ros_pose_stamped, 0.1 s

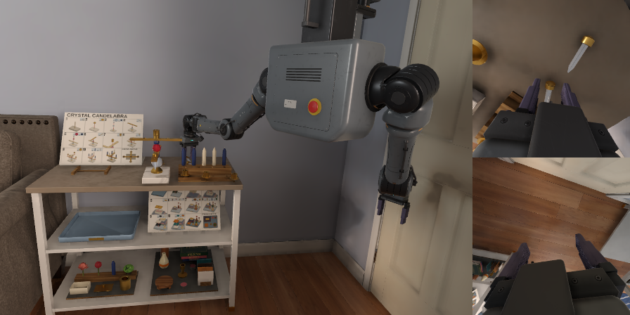R 533 -33 669, 0 0 -100, 0 -100 0, 94. L 13 891 786, -1 10 -99, 100 8 0, 44. Base. Camera -795 -637 1225, 58 78 -24, 81 -59 5
right_pose: {position: {x: 0.5331, y: -0.0334, z: 0.6692}, orientation: {x: -1.000, y: 0.000, z: 0.000, w: 0.000}}
right_gripper: {position: 0.0940}
left_pose: {position: {x: 0.0130, y: 0.8910, z: 0.7858}, orientation: {x: -0.676, y: -0.735, z: -0.034, w: 0.039}}
left_gripper: {position: 0.0443}
base: {forward: 0.0000, left: 0.0000, turn_left: 0.000}

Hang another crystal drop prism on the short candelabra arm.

right_pose: {position: {x: 0.5330, y: -0.0334, z: 0.6691}, orientation: {x: -1.000, y: 0.000, z: 0.000, w: 0.000}}
left_pose: {position: {x: 0.0128, y: 0.8920, z: 0.7658}, orientation: {x: -0.676, y: -0.735, z: -0.037, w: 0.036}}
base: {forward: -0.0001, left: 0.0001, turn_left: 0.000}
